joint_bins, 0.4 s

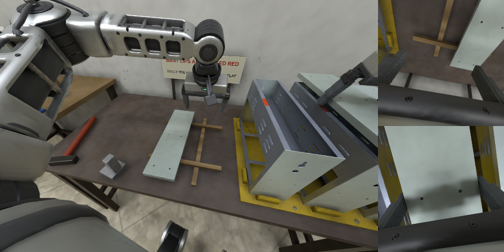R joints 100 46 -77 88 86 -94 30, 542 -237 250, 33 6 -94, 20 -98 1, 108. L joints 112 35 -102 107 88 -83 83, 477 130 181, 34 7 -94, -21 98 -1, 110. Torso joints 222. Base. Camera 117 33 422, 68 29 -67, 40 -92 0

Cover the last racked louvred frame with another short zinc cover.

128 128 128 128 128 128 128 227 110 178 111 170 94 145 126 255 128 128 128 128
